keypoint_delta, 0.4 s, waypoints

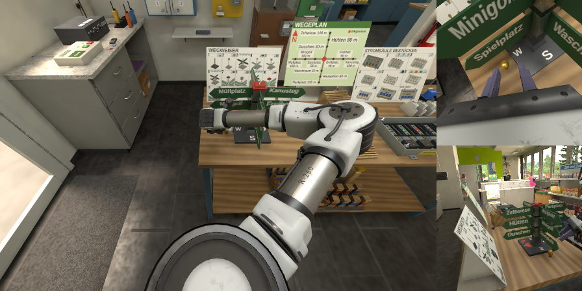R 40 532 577, 30 70 65, 91 -1 -42, 37. Base. Camera 1463, 0 76 65, 100 0 0

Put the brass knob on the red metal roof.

R509556523475498503481499517 B500500500
